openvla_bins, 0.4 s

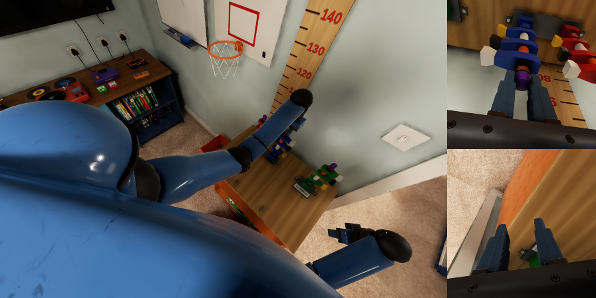R 473 353 629, 2 38 93, -99 -9 5, 36. L 317 -92 749, 16 40 90, -66 -64 40, 21. Base. Camera 1593, 0 -53 -85

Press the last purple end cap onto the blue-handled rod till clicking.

128 128 128 128 128 128 99 128 130 131 127 128 128 0 128 128 128
